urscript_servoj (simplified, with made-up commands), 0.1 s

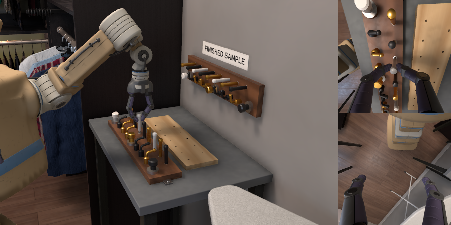R joints 161 5 -117 89 -77 67 75, 324 -123 1105, 0 0 -100, 0 100 0, 126, tips 0 -74 146, 0 74 147. L joints 138 17 77 118 67 37 4, 137 569 941, 0 -5 -100, 50 87 -4, 6, tips 0 10 145, 0 -12 146. Torso joints 382. Base. Camera 919 -323 1423, -55 75 -36, 81 59 1
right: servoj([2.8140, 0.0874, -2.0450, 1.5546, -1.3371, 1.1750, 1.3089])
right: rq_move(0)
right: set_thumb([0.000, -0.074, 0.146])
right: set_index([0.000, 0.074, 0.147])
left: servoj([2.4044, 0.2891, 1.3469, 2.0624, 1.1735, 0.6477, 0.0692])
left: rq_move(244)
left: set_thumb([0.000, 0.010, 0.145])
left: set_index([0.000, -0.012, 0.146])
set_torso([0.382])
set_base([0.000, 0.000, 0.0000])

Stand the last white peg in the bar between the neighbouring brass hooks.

right: servoj([2.8142, 0.0860, -2.0450, 1.5538, -1.3372, 1.1755, 1.3091])
left: servoj([2.3950, 0.2971, 1.3573, 2.0650, 1.1696, 0.6324, 0.0652])
left: rq_move(255)
left: set_thumb([0.000, -0.006, 0.137])
left: set_index([0.000, 0.012, 0.134])
set_base([0.000, 0.000, -0.0003])
